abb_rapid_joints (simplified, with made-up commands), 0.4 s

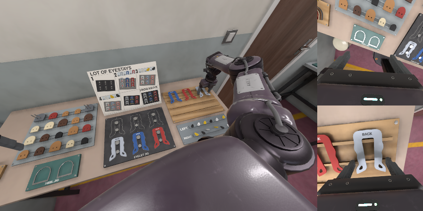R joints 83 61 -120 35 -64 27 -92, 442 -664 22, 0 0 -100, -28 -96 0, 84. L joints -22 131 22 107 -71 33 129, 446 360 274, 0 0 -100, 0 -100 0, 110. Torso joints 799. Base. Head -31 53. Camera 119 -40 634, 51 -32 -80, -52 -85 0
T_ROB_R: MoveAbsJ [83.0,60.8,-120.3,34.8,-64.0,27.0,-92.2], v10, fine, tool0;
T_ROB_R: g_MoveTo 84.4;
T_ROB_L: MoveAbsJ [-22.1,130.7,22.0,107.5,-71.4,33.4,129.0], v10, fine, tool0;
T_ROB_L: g_MoveTo 110.0;
Set_torso [798.9];
Set_base [0.0,0.0,0.0];
Set_head [-31.4,52.7];

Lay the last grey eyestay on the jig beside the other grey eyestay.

T_ROB_R: MoveAbsJ [82.1,60.0,-120.5,33.6,-63.5,27.8,-92.1], v20, fine, tool0;
T_ROB_L: MoveAbsJ [-22.2,130.8,22.0,107.5,-71.4,33.4,129.0], v10, fine, tool0;
Set_base [0.0,-0.2,0.0];
